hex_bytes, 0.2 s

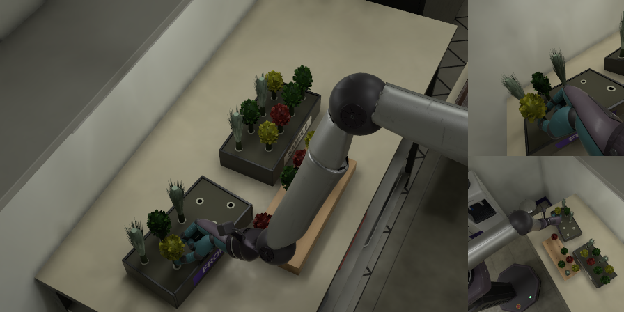R -185 1159 665, -79 55 -28, -30 5 95, 2, tips 16 33 125, 16 56 125, 7 44 67, -9 40 59, -21 38 54. Base. Camera 1257, -5 78 62, 100 6 0

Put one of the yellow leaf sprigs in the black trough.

7F67FC80D800800800FEF800800800800800800800800800800800800800800800800800800
